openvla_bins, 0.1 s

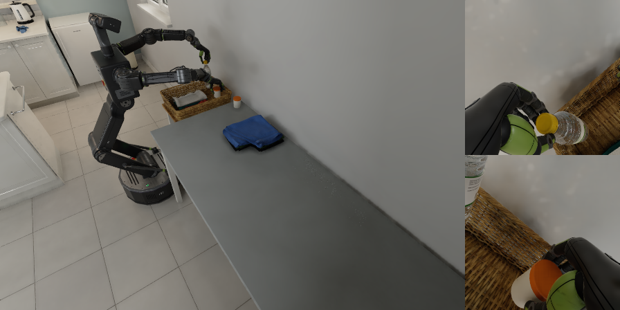R -120 -503 1874, 13 66 74, 80 -51 31, 49, tips 16 12 124, 21 77 125, 4 76 125, -12 71 122, -28 90 109. L -217 -730 1879, -6 75 66, -90 24 -35, 19, tips 15 -31 124, 21 -68 125, 4 -61 125, -13 -59 122, -28 -61 109. Base. Camera 1811, -2 -71 -70

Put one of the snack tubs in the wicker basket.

128 134 133 128 128 128 92 128 128 128 128 128 128 128 128 128 128 128 128 128 128 128 128 133 133 128 128 128 11 128 128 128 128 128 128 128 128 128 128 128 128 128 128 128 128 128 128
